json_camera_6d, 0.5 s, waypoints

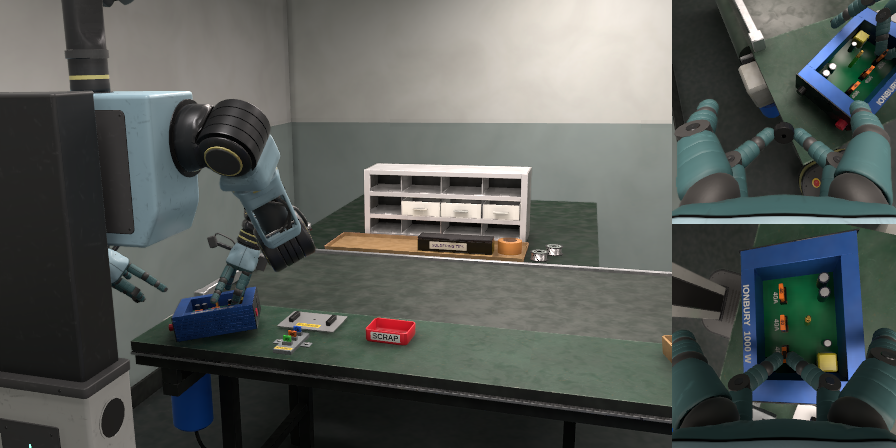R -245 172 1614, -37 93 7, 1 -7 100, 112, tips 19 -92 115, 19 91 116, -19 9 130, -19 -7 129. L -446 148 1632, 50 57 65, 72 14 -68, 112, tips 19 75 127, 19 -75 127, -19 -18 130, -19 18 130. Base. Camera 591, -2 -98 -22
{"right": {"position": [-0.245, 0.172, 1.614], "rotation": [-0.930, -0.367, -0.014, 0.012, -0.069, 0.998], "gripper": 0.112, "thumb": [0.019, -0.092, 0.115], "index": [0.019, 0.091, 0.116], "middle": [-0.019, 0.009, 0.130], "ring": [-0.019, -0.007, 0.129]}, "left": {"position": [-0.446, 0.148, 1.632], "rotation": [0.471, -0.814, 0.341, 0.725, 0.136, -0.676], "gripper": 0.112, "thumb": [0.019, 0.075, 0.127], "index": [0.019, -0.075, 0.127], "middle": [-0.019, -0.018, 0.130], "ring": [-0.019, 0.018, 0.130]}, "base": [0.000, 0.000, 0.000]}

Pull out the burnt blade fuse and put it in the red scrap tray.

{"right": {"position": [-0.239, 0.184, 1.616], "rotation": [-0.942, -0.335, -0.008, 0.017, -0.072, 0.997], "gripper": 0.112, "thumb": [0.019, -0.092, 0.116], "index": [0.019, 0.091, 0.116], "middle": [-0.019, -0.008, 0.121], "ring": [-0.019, 0.009, 0.121]}, "left": {"position": [-0.447, 0.148, 1.632], "rotation": [0.468, -0.813, 0.345, 0.727, 0.133, -0.673], "gripper": 0.112, "thumb": [0.019, 0.075, 0.127], "index": [0.019, -0.075, 0.127], "middle": [-0.019, -0.001, 0.123], "ring": [-0.019, 0.001, 0.123]}, "base": [0.000, 0.000, 0.000]}
